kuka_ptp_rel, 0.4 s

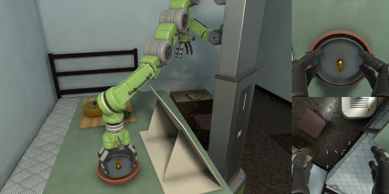R joints 8 -40 78 79 112 157 14, 389 -242 235, 0 0 -100, 0 100 0, 126, tips 18 -74 147, 18 74 147, -18 74 147, -18 -74 147. L joints 100 46 -7 38 153 90 -63, -19 732 39, -1 1 -100, 44 90 0, 74, tips 18 46 147, 18 -44 148, -18 -52 147, -18 52 147. Torso joints 799. Base. Camera -524 1078 554, 66 -65 -39, -71 -70 -3

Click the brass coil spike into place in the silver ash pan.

R: PTP_REL {A1 -0.17, A2 -0.05, A3 0.08, A4 0.00, A5 -0.11, A6 0.07, A7 0.08}
L: PTP_REL {A1 -0.02, A2 0.40, A3 -0.20, A4 -0.54, A5 0.14, A6 -0.37, A7 0.17}
L: GRIP(126.1)
L: SET_thumb({thumb_x 0.3, thumb_y 12.8, thumb_z -4.3})
L: SET_index({index_x 0.0, index_y -13.3, index_z -4.0})
L: SET_middle({middle_x 0.0, middle_y -1.0, middle_z -0.3})
SET_base({forward 0.2, left -0.2, turn_left -0.02})
